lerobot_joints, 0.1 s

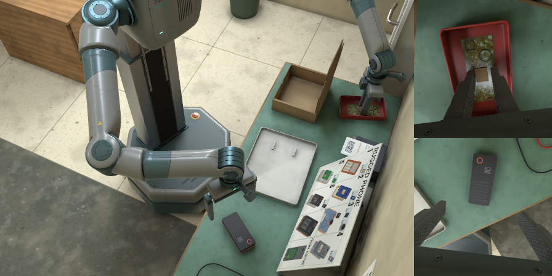R joints 69 38 -70 87 -107 95 -120, 671 -261 153, 0 0 -100, -24 -97 0, 128. L joints 86 43 -122 66 103 -56 63, 680 445 22, 0 0 -100, 68 -73 0, 28. Torso joints 793. Camera 1106 -685 1428, -44 35 -83, 67 74 -4
{"right_j1.pos": 69.3, "right_j2.pos": 38.0, "right_j3.pos": -70.4, "right_j4.pos": 87.1, "right_j5.pos": -106.7, "right_j6.pos": 95.3, "right_j7.pos": -120.5, "right_grip.pos": 100, "left_j1.pos": 85.5, "left_j2.pos": 43.3, "left_j3.pos": -122.5, "left_j4.pos": 66.3, "left_j5.pos": 102.9, "left_j6.pos": -56.3, "left_j7.pos": 63.1, "left_grip.pos": 22, "t1.pos": 793.4}

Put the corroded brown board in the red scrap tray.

{"right_j1.pos": 69.3, "right_j2.pos": 38.1, "right_j3.pos": -70.4, "right_j4.pos": 87.3, "right_j5.pos": -106.7, "right_j6.pos": 95.3, "right_j7.pos": -120.3, "right_grip.pos": 100, "left_j1.pos": 89.5, "left_j2.pos": 45.2, "left_j3.pos": -122.4, "left_j4.pos": 69.9, "left_j5.pos": 102.4, "left_j6.pos": -59.2, "left_j7.pos": 64.5, "left_grip.pos": 22, "t1.pos": 793.5}
